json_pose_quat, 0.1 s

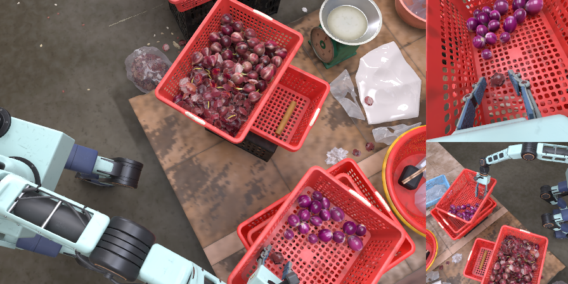R 732 20 510, 19 48 -86, 93 -38 -1, 62. Camera 542 52 1557, -9 24 -97, 96 29 -2
{"arm": {"position": [0.732, 0.020, 0.510], "rotation": [0.151, -0.800, -0.536, -0.221], "gripper": 0.062}}

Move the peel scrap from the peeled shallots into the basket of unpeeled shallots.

{"arm": {"gripper": 0.052}}
